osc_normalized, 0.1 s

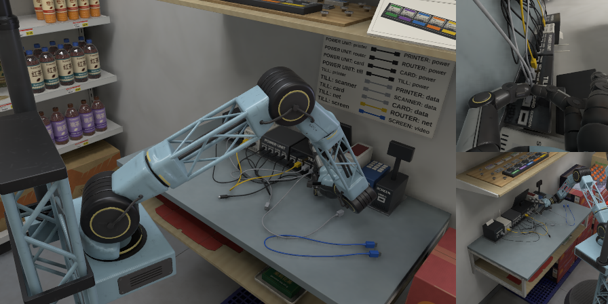R 828 76 65, 25 93 -27, 20 22 95, 0, tips 0 -15 159, 30 115 165, 0 8 161, -30 115 165. Base. Camera -126 -818 851, 47 73 -49, 85 -53 2

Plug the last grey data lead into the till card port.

[0.006, -0.008, 0.002, 0.005, 0.006, 0.032, 1.00, 0.000, 0.000, 0.000, 0.000, 0.000, 0.000, 0.000, 0.000, 0.000, 0.000, 0.000, 0.000, 0.000, 0.000, 0.000]
